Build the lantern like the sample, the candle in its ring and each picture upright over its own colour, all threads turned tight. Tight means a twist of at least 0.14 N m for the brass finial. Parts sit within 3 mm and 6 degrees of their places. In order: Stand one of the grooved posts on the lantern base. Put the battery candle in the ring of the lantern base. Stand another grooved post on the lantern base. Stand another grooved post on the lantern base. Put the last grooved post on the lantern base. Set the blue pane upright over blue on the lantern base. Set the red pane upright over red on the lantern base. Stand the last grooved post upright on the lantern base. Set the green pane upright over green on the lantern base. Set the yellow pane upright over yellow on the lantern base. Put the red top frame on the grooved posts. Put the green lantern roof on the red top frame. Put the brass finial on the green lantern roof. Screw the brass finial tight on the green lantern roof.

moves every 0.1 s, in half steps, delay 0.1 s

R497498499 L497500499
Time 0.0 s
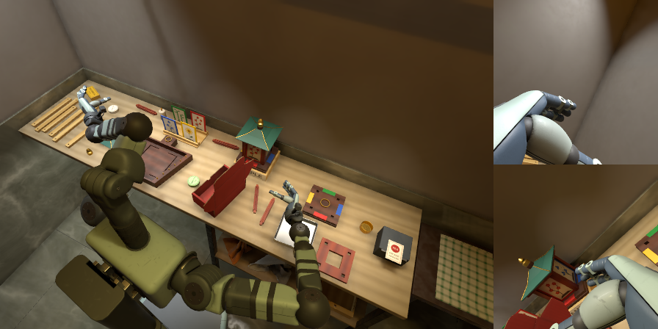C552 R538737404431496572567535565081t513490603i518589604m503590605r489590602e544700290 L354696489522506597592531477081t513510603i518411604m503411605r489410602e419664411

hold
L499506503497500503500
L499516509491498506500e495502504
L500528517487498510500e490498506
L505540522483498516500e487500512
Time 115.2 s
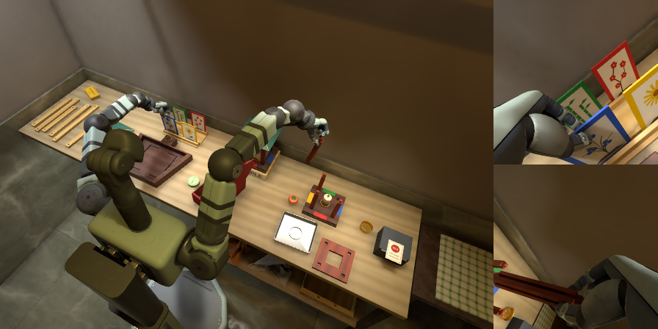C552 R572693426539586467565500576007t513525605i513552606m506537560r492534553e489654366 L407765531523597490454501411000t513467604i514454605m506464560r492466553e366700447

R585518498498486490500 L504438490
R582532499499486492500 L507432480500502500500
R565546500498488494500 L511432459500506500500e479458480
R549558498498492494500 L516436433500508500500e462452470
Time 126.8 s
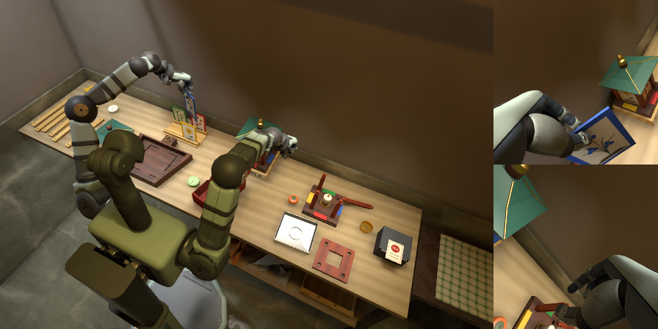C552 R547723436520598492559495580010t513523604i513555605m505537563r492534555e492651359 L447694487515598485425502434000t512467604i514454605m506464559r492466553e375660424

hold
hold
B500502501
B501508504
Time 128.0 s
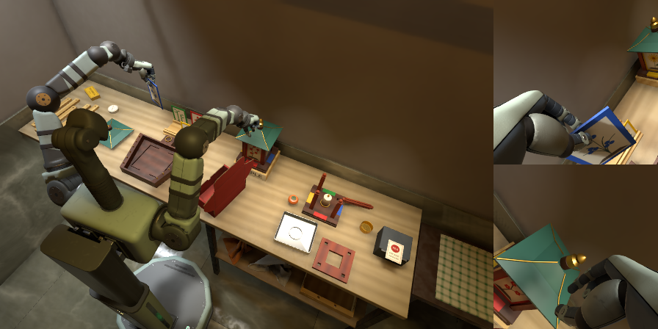C552 R504724471521598495548495588010t513523604i513555605m505537563r492534555e459651388 L397694508517598488434502425000t512467604i514454605m506464559r492466553e334660436

B509561534
B509561534
B508559534
B508557532
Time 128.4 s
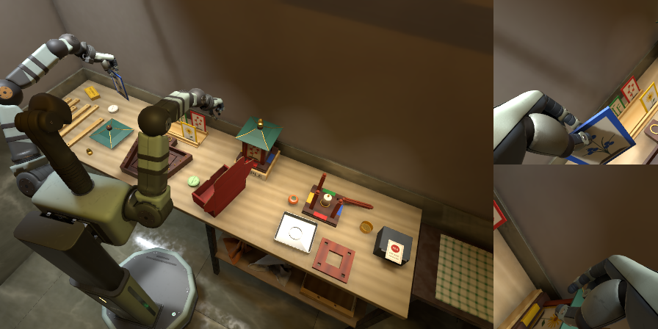C552 R470724492522598496539495592010t513523604i513555605m505537563r492534555e437651403 L361694519518598489442502419000t512467604i514454605m506464559r492466553e309660441

B507552529
B507546525
B506539522
B505532518
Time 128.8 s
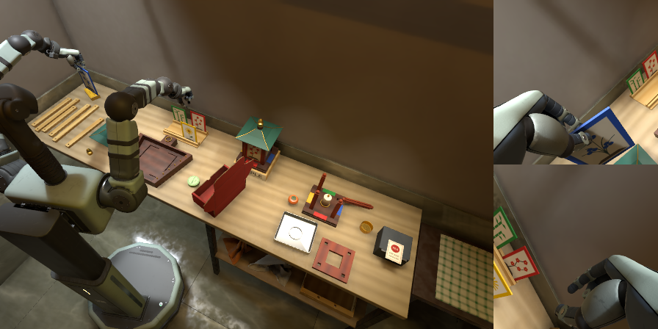C552 R437723508522597498531495595010t513523604i513555605m505537563r492534555e411651417 L326694525519598491449502414000t512467604i514454605m506464559r492466553e280660443

B504523513
B503514508
hold
hold
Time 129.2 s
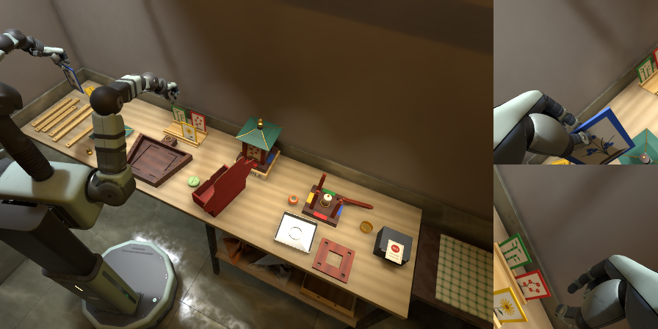C552 R424723514522597499528495596010t513523604i513555605m505537563r492534555e399651424 L312694528520598491452502412000t512467604i514454605m506464559r492466553e267660444

hold
hold
hold
hold
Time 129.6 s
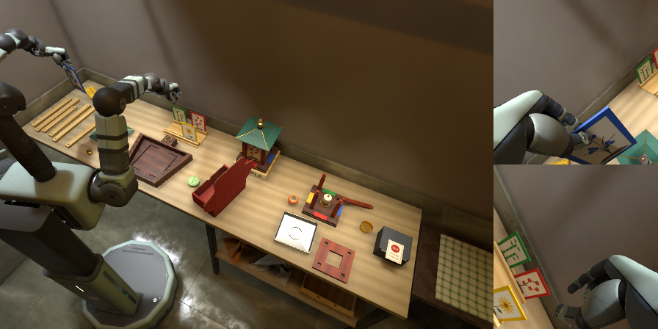C552 R426724514522598499528495596010t513523604i513555605m505537563r492534555e399651423 L314694527519598492452502412000t512467604i514454605m506464559r492466553e267660444

hold
hold
hold
R502508506501502504500
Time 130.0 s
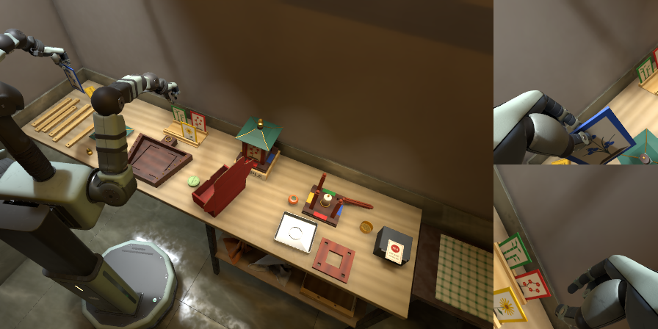C552 R425724514522598499528495596010t513523604i513555605m505537563r492534555e399651424 L313694527519598491452502412000t512467604i514454605m506464559r492466553e267660444

R498520516503502507500
R495536535504504516500
R494552550505508522500
R493562559506510526500
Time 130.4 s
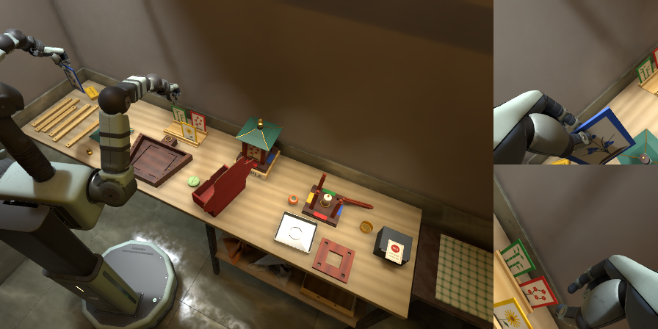C552 R424730520513599501531495595010t513523604i513555605m505537563r492534555e402654428 L313694527519598492452502412000t512467604i514454605m506464559r492466553e267660444

R492566561509510527500
R492566561509510529500
R492566559509510529500
R493562557509510527500
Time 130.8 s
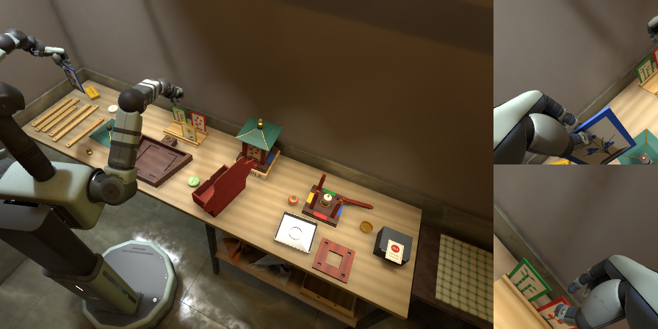C552 R421745535493600506539498592010t513523604i513555605m505537563r492534555e409666441 L313694527519598491452502412000t512467604i514454605m506464559r492466553e267660444

R493556552507508523500
R495542536507506517500
R497526520504504511500
R497508508
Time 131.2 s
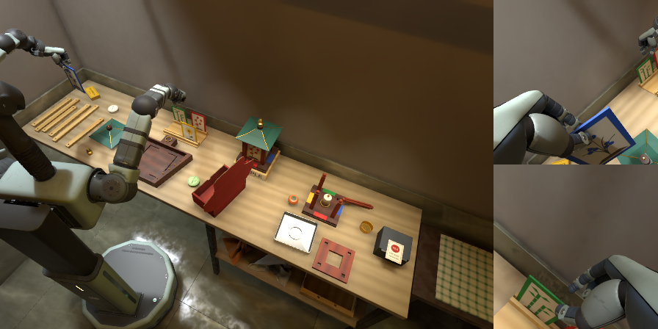C552 R420756545478597511545500590010t513523604i513555605m505537563r492534555e414680450 L313694528519598491452502412000t512467604i514454605m506464559r492466553e267660444

hold
hold
hold
hold
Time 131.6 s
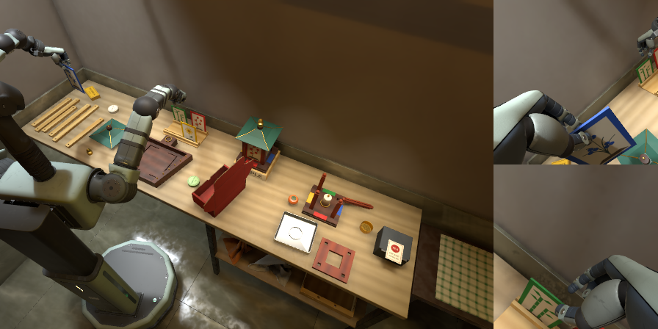C552 R419757546477597512545500589010t513523604i513555605m505537563r492534555e415682451 L313694527519598492452502412000t512467604i514454605m506464559r492466553e267660444

hold
R513498490
R531498481
R557498471
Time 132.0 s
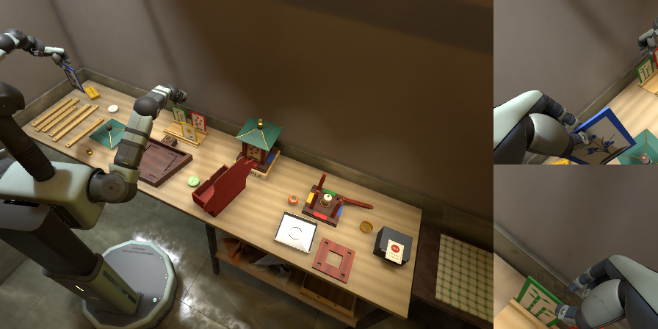C552 R422757545477597512545500589010t513523604i513555605m505537563r492534555e417681450 L313694528519598491452502412000t512467604i514454605m506464559r492466553e267660444

R577498460
R585500455
R582500458
R561498469
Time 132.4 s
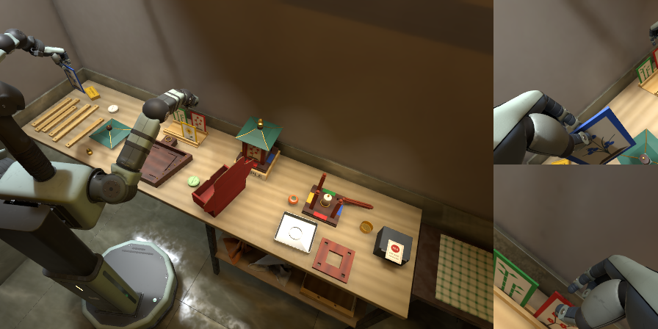C552 R438757537477597512545500589010t513523604i513555605m505537563r492534555e425679445 L313694527519598491452502412000t512467604i514454605m506464559r492466553e267660444

R537498479500498500500
R517498489
hold
hold
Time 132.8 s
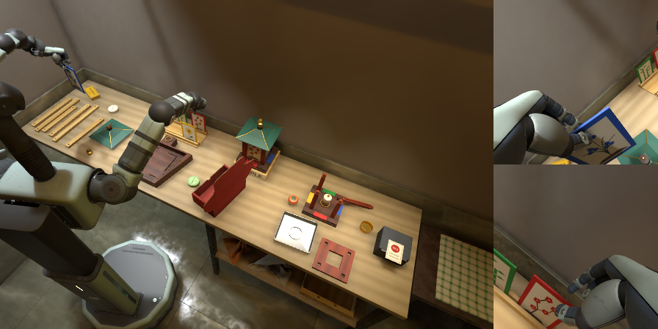C552 R445757534476597511544500590010t513523604i513555605m505537563r492534555e431679442 L313694527519598491452502412000t512467604i514454605m506464559r492466553e267660444

hold
hold
hold
R497498497
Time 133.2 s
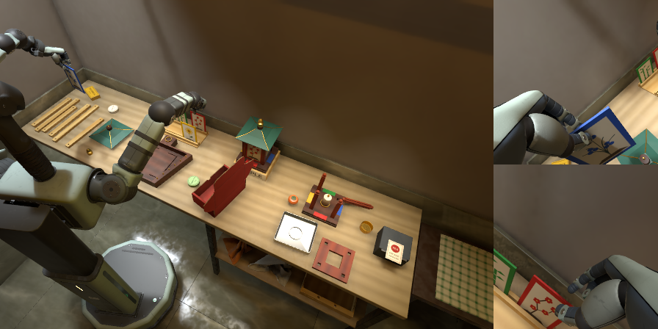C552 R445757534477597511544500590010t513523604i513555605m505537563r492534555e431679442 L313694527519598491452502412000t512467604i514454605m506464559r492466553e267660444

hold
R497496497
hold
hold
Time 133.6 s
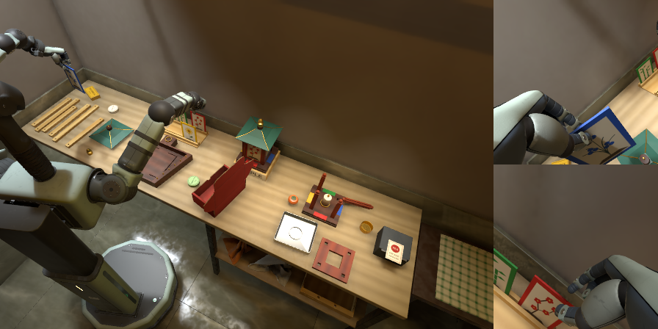C552 R445757533477597511544500590010t513523604i513555605m505537563r492534555e430678442 L313694527519598491452502412000t512467604i514454605m506464559r492466553e267660444

hold
R499504503
R499512507
R500524515498502501500
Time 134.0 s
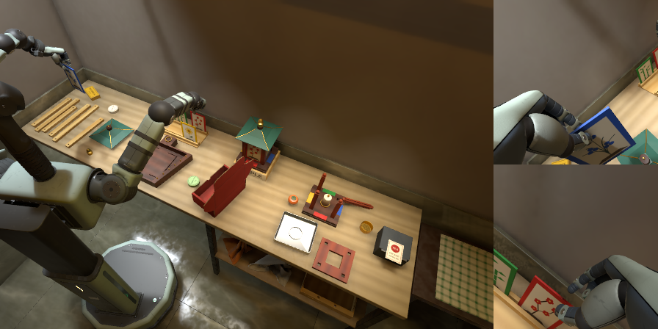C552 R445758534477597512544500590010t513523604i513555605m505537563r492534555e430679442 L313694527519598492452502412000t512467604i514454605m506464559r492466553e267660444

R500532522
R499536518497502499500
R498534512
R499530503
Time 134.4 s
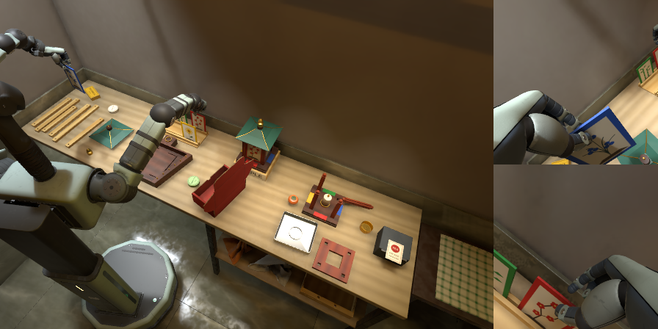C552 R445766539477597510545502589010t513523604i513555605m505537563r492534555e429688448 L313694528519598491452502412000t512467604i514454605m506464559r492466553e267660444

R499524498
R500514496
hold
hold
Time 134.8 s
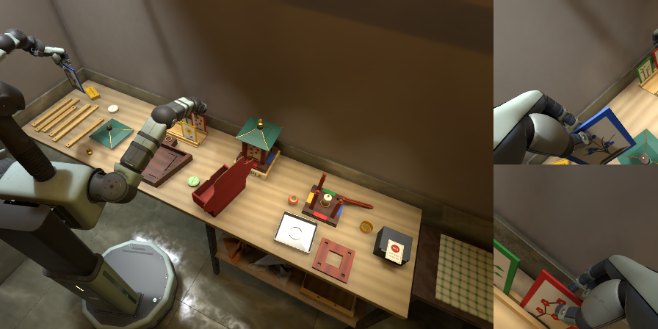C552 R445770539477597510545502589010t513523604i513555605m505537563r492534555e429690449 L313694527519598492452502412000t512467604i514454605m506464559r492466553e267660444

Rt500501500i500498500
Rt500504500i500495500
hold
Rt500504500i500495500
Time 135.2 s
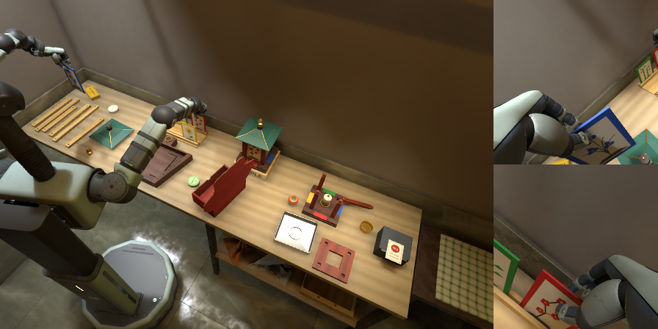C552 R445770539477597510545502589006t513526604i513552606m505537563r492534555e429690449 L313694527519598491452502412000t512467604i514454605m506464559r492466553e267660444

Rt500503500i501495500
Rt500503500i501495500
Rt500503500i501495500
Rt500504500i500495499
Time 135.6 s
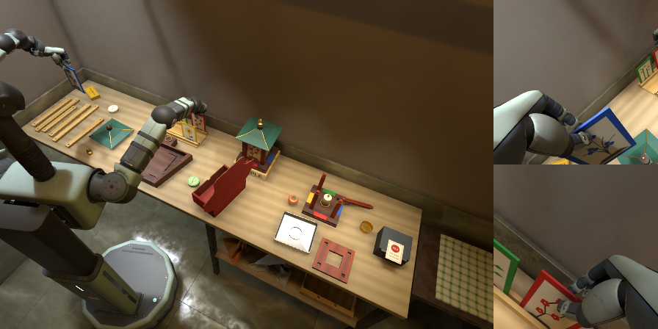C552 R445770539477597510545502589000t513529604i514547606m505537563r492534555e429690449 L313694527519598491452502412000t512467604i514454605m506464559r492466553e267660444

Ri500496499
Rt500504500
Rt500502499m500500499
Rm501500498r500500498
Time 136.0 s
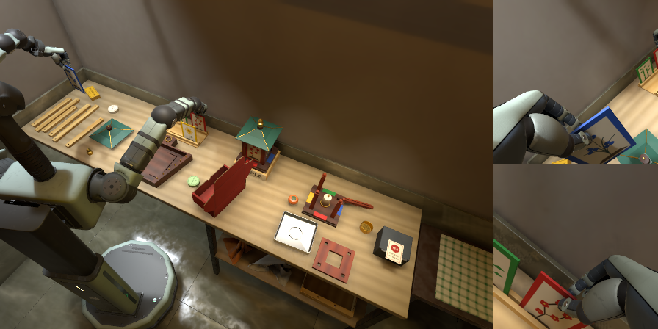C552 R445770539477597510545502589000t513531605i514544605m505537563r492534555e429690449 L313694527519598491452502412000t512467604i514454605m506464559r492466553e267660444

R499496498t500502499i501496499m501500497 L499498498500502500500
R499480498 L499500498500516500500
R499460498m500500498r500500499 L499500496500528500500
R499448496 L497498497500520500500
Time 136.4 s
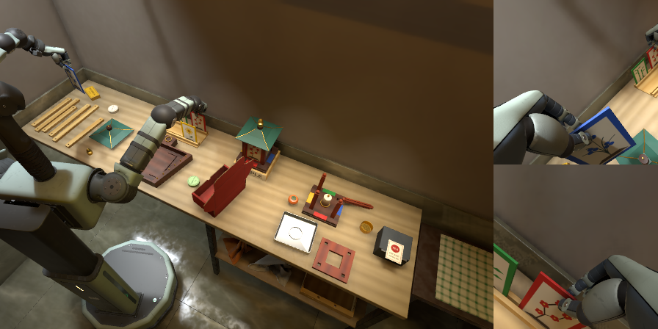C552 R445767539477597510545501589000t513531604i514544605m506537560r492534554e429689449 L313694527518598490445502417000t512467604i514454605m506464559r492466553e267660444

R496442495
R492432490
R484426483
R469424467
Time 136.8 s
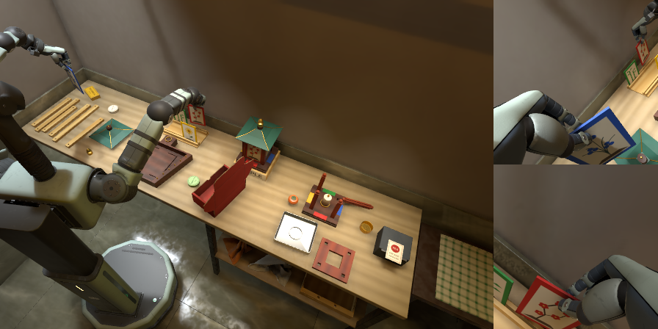C552 R444753538477597510545501589000t513531604i514543605m505537559r492534553e428681445 L313694527518598488440501420000t512467604i514454605m506464559r492466553e268661446

R453424454
R445424449
R444426447497498499500
R446426446
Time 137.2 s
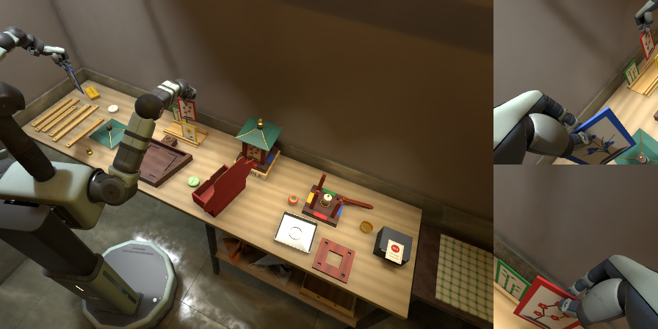C552 R432735527477597510545501589000t513531604i514543605m505537559r492534553e422663432 L313694527518598489440502420000t512467604i514454605m506464559r492466553e268661446

R444426447
R442430452
R440436457499498498500
R433446467
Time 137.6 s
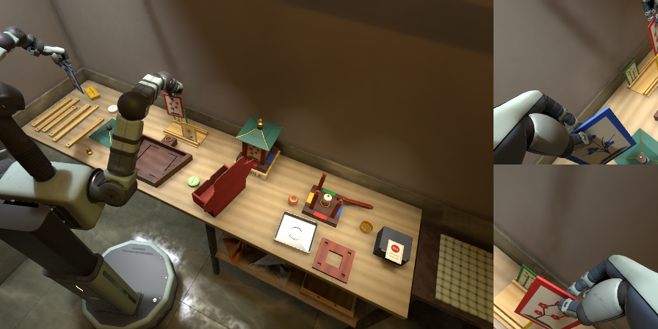C552 R421721518477597510545502589000t513531604i514543605m505537559r492534553e417654422 L313694527518598489440501420000t512467604i514454605m506464559r492466553e268661446

R426456476
R416470489499498498500
R409482500
R404490508499498498500
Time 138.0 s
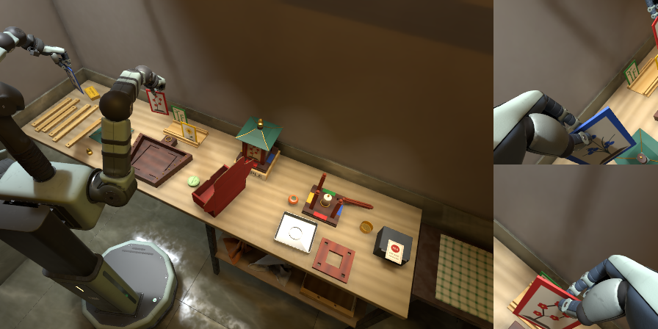C552 R404713514479597509544501590000t513531604i514543605m505537559r492534553e408648416 L313694527518598489440502420000t512467604i514454605m506464559r492466553e268661446

R399496512
R402500514499498498500t502503499i500498499r500501499
R410498512
R435498509500498500500
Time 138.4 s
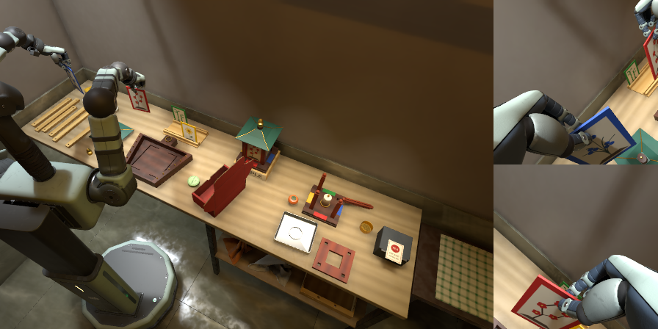C552 R380712518480598508543501590000t513531604i514544605m505537559r492535552e392649421 L313694528518598489440502420000t512467604i514454605m506464559r492466553e268661446

R461500505
R485498500
hold
R503498497
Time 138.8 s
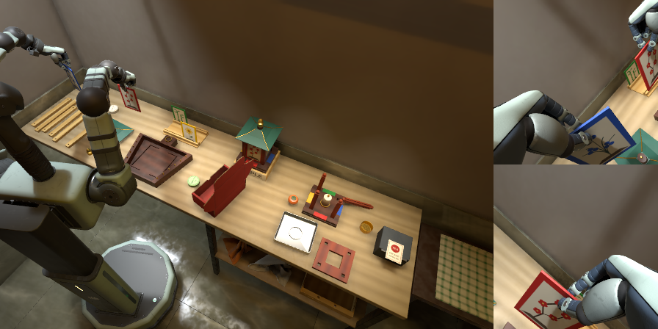C552 R374712519480598508542501591000t514531604i514544605m505537559r492535552e389650422 L313694527518598489440502420000t512467604i514454605m506464559r492466553e268661446

hold
hold
Rt499503500
L503498497
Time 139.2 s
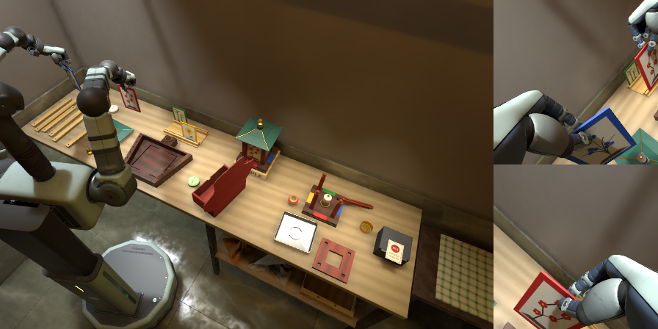C552 R374712519480598508542501591000t514531604i514544605m505537559r492535552e389650422 L313694527518598489440502420000t512467604i514454605m506464559r492466553e268661446

R505500496 L505498496
hold
R503498497502500499500
hold
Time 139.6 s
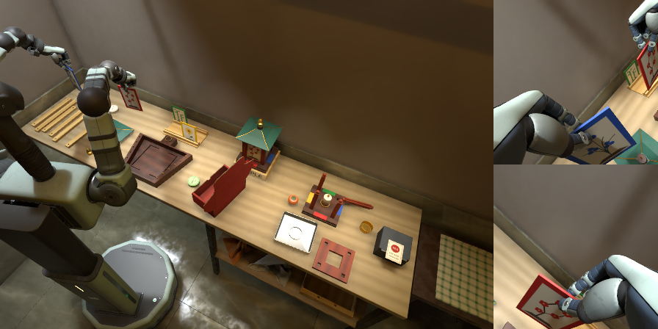C552 R374713519480598508542501591000t513531605i514544605m505537559r492535552e389650422 L313694527518598489440502420000t512467604i514454605m506464559r492466553e268661446

R501498497
B500499500
B499495500
B497490499
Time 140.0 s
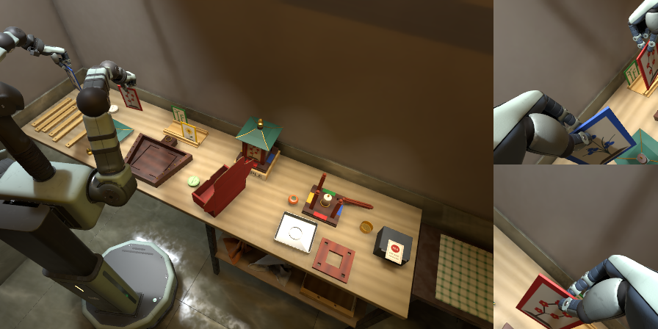C552 R375713519481598509542500591000t513531605i514544605m505537559r492535552e390650421 L313694527518598488440502420000t512467604i514454605m506464559r492466553e269661446

B495485498
B494479497
B493474497
B492470497
